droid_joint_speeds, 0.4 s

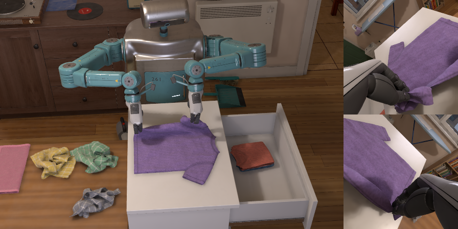R joints 111 37 -87 111 77 -89 74, 501 -125 266, -20 0 -98, 98 0 -20, 0, tips 14 41 125, 22 49 125, 6 51 126. L joints 124 32 -96 109 86 -87 85, 493 106 301, -20 -3 -98, -97 -14 21, 0, tips 15 -39 125, 22 -50 126, 7 -51 125. Torso joints 241. Base. Camera 1986 -29 1600, -76 2 -65, 5 100 -2

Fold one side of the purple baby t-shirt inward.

[-0.01, -0.02, 0.01, -0.08, 0.04, 0.00, -0.06, 1.00, 0.000, 0.000, 0.000, 0.000, 0.000, 0.000, 0.000, 0.000, 0.000, -0.03, -0.02, 0.01, -0.11, 0.03, 0.02, -0.17, 1.00, 0.000, 0.000, 0.000, 0.000, 0.000, 0.000, 0.000, 0.000, 0.000, 0.000, 0.000, 0.000, 0.000]
